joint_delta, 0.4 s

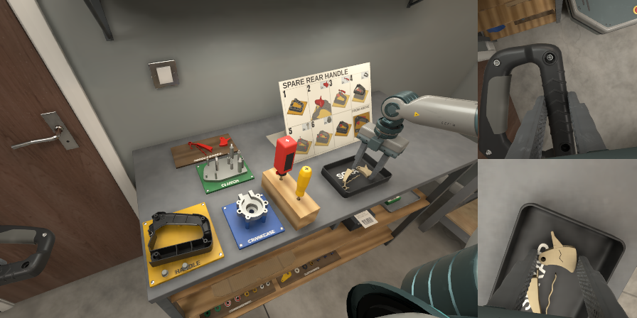R joints 97 89 -113 96 -92 74 -95, 436 -659 20, -1 0 -100, -98 -22 1, 55. L joints 114 65 -112 132 97 -83 -34, 441 325 163, 0 0 -100, -99 15 0, 29. Torso joints 727. Base. Head -24 44. Camera 129 -34 596, 65 -29 -70, -41 -91 0

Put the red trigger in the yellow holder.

R505502506502501512500506 L500500500500500500500471 B500500500
